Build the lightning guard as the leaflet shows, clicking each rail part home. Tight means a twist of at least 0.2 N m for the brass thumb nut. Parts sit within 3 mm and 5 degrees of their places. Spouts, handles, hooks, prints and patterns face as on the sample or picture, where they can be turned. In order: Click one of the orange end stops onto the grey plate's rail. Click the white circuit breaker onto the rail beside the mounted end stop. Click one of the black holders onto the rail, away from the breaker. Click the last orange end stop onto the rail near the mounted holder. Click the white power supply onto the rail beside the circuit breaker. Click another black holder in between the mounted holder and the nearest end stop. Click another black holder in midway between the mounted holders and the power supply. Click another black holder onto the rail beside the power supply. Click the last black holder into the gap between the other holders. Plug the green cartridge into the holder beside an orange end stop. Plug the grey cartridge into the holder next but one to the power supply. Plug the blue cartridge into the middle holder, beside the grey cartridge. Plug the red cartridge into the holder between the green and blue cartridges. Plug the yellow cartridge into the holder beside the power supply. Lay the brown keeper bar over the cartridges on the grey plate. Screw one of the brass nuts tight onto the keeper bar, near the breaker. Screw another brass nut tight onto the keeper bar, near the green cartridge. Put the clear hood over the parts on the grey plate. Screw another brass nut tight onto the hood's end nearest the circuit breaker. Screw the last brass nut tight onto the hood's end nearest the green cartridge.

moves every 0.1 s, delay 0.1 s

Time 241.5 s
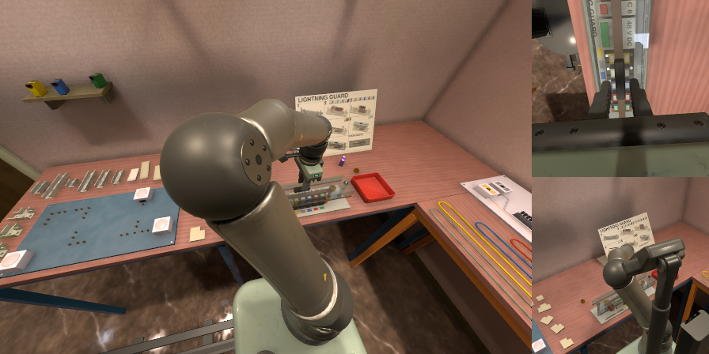C548 R531626353500600501475499597024e488530281 E488549

R491493504500482500516
R488498505500482500500
R485501507500482500500
R483504507500482500500
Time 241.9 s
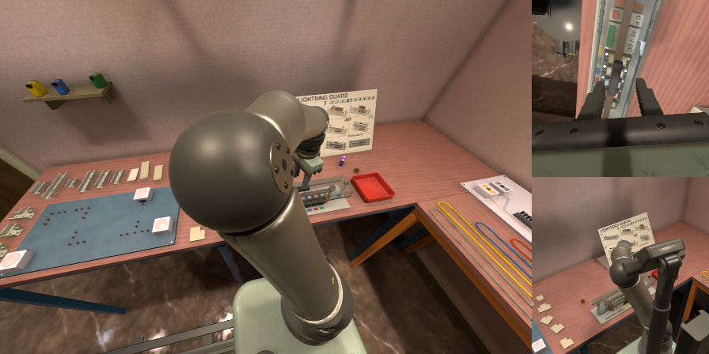C548 R527621354500600500448500585040e492528278 E488549

R483506507500482500500
R482507508500482500500
R482507508500482500500
R481507508500482500500
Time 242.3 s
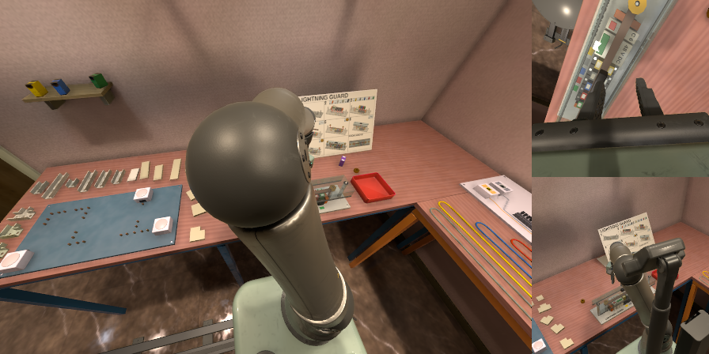C548 R520623357500600500426500567040e495526279 E488549

R481508508500482500500
R481509508500482500500
R481508508500482500500
R482508508500482500500
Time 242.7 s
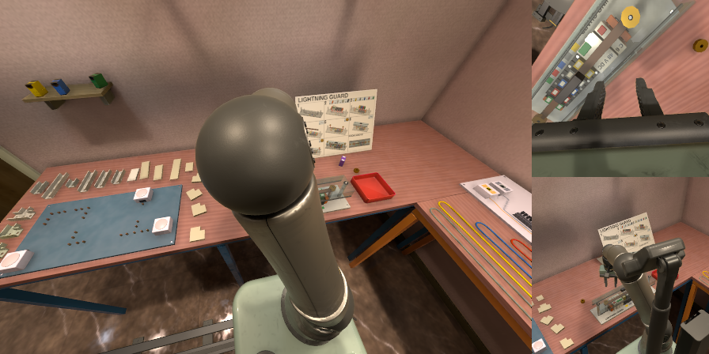C548 R511627361501600500410501544040e496527282 E488549

R482508508500482500500
R481508508500482501500
R481508508500482501500
R481508508500482500500
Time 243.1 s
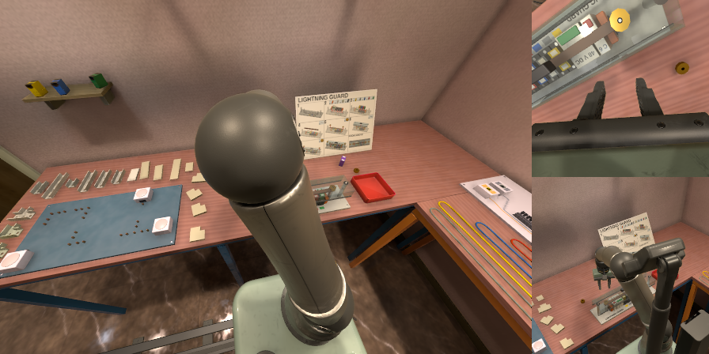C548 R503630364500600500402500518040e494528285 E488549

R481508508500482500500
R481508508500483500500e490507508
R482508508500483500500e490507508
R481508508500482500500e492506509
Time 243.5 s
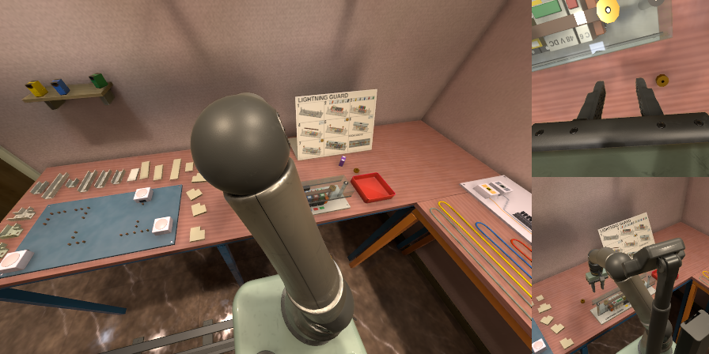C548 R495634368501600500400501491040e491530289 E488549

R482508508500482501500e493506509
R481509508500482500500e493506509
R481509508500482500500e494506509
R482508508500482500500e494506509
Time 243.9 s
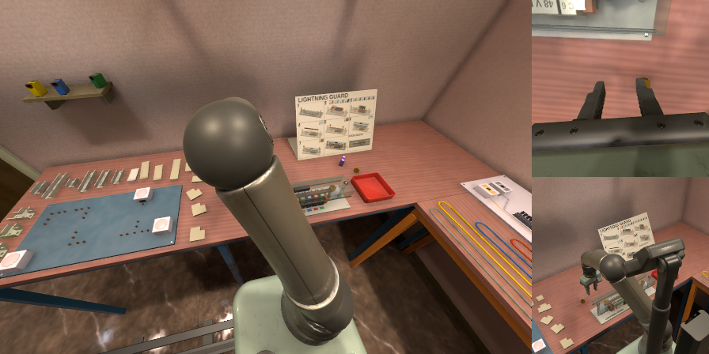C548 R486637371501600500407500464040e487533293 E488549

R483508508500482500500e494506509
R484509507500482500500e494507509
R484511507500482501500
R486511506500483501500
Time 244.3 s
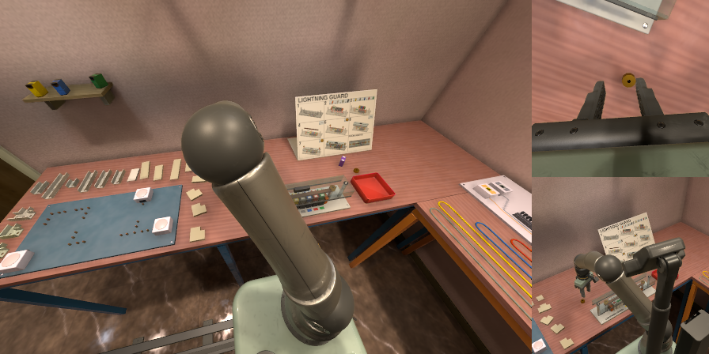C548 R479641375501600500421500439040e484536297 E488549

R491510504500486500500
R495509502500490500500
R497506501501494500500
hold
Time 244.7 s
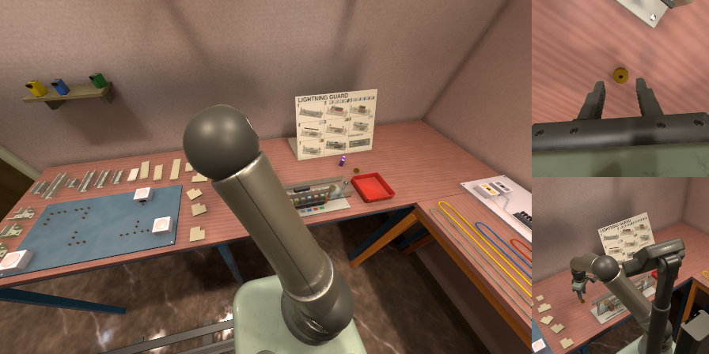C548 R474645376501600499434500425040e483539301 E488549

R500500499500499500500
hold
hold
R500510500
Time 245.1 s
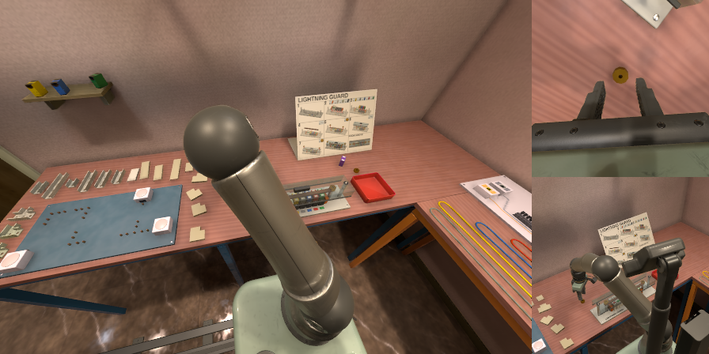C548 R474646377501600500438500422040e483539301 E488549

R500520501
R501523501
R500519500
R500514500
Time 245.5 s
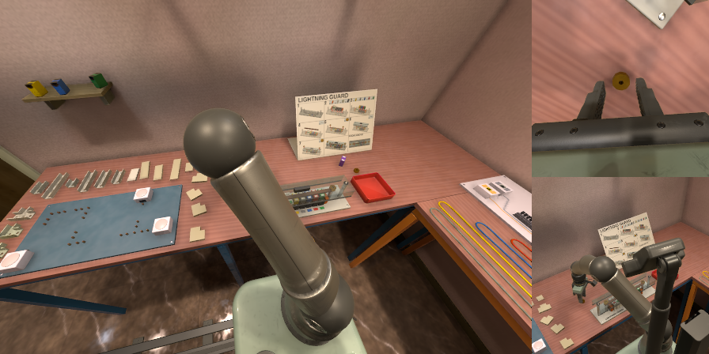C548 R474652377501600500437500422040e482541304 E488549

R500509500
R500504500
hold
hold
